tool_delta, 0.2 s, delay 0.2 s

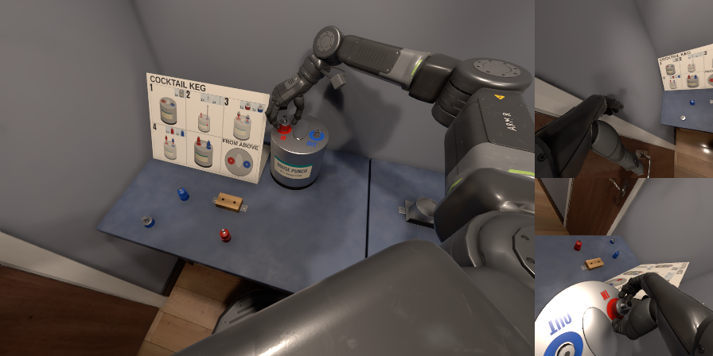R 54 444 520, 0 100 0, -98 0 -21, 39, tips 15 20 124, 24 73 125, 6 73 125, -10 40 66, -22 39 60. L -464 48 110, 0 100 0, 40 0 -92, 96, tips 15 12 123, 21 -106 124, 4 -106 125, -13 -107 122, -28 -104 102. Base. Head -23 54. Camera 660, 0 81 58, 100 0 0

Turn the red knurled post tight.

R500502500501500390499t500500500i500499501m500499500r500500500l500500499 L499499500500500500500 B500500500
